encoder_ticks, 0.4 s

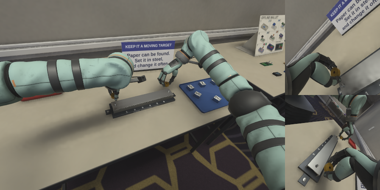R joints 83 51 -32 54 143 -123 -32, 643 -257 867, 0 0 -100, -10 100 0, 21, tips 12 21 105, 21 55 106, 5 54 105. L joints 111 32 -79 89 97 -112 137, 602 -13 866, -1 0 -100, -95 -32 1, 21, tips 12 -21 104, 20 -55 105, 5 -54 105. Torso joints 117. Base. Head -14 27. Camera 245 -23 1219, 68 -21 -70, -23 -97 7
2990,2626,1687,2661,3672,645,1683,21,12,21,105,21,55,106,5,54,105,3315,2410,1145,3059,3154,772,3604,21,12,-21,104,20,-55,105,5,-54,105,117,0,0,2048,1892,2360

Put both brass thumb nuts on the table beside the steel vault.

2988,2590,1696,2625,3498,828,1715,6,14,27,104,19,49,105,5,53,105,3228,2424,1213,3003,2989,954,3264,7,12,-26,103,19,-53,105,5,-51,104,117,0,0,2048,1893,2360
